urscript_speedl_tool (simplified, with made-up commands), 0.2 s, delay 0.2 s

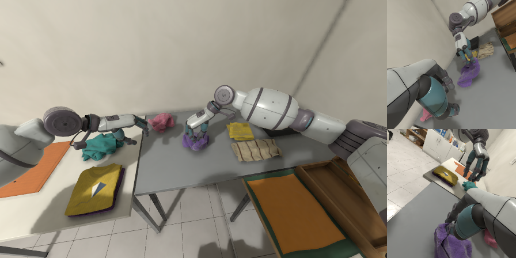R 12 475 456, -6 100 -1, -98 -6 -17, 0, tips 22 48 153, 33 66 155, 7 64 154. L -246 419 408, 24 95 21, -73 31 -61, 40, tips 21 -28 153, 30 -88 155, 6 -88 154. Base. Head -10 42. Camera 1414, 0 67 74, 100 0 0

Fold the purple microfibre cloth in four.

right: speedl(in_tool([0.105, -0.002, 0.083, 0.03, 0.00, -0.02]), a=5)
right: rq_move(255)
right: set_thumb([0.000, 0.000, 0.000])
right: set_index([0.000, 0.000, 0.000])
right: set_middle([0.000, 0.000, 0.000])
left: speedl(in_tool([0.000, 0.000, 0.000, 0.00, 0.00, 0.00]), a=5)
left: rq_move(168)
left: set_thumb([0.000, 0.000, 0.000])
left: set_index([0.000, 0.000, 0.000])
left: set_middle([0.000, 0.000, 0.000])
set_base([0.000, 0.000, 0.00])
set_head([0.00, 0.00])
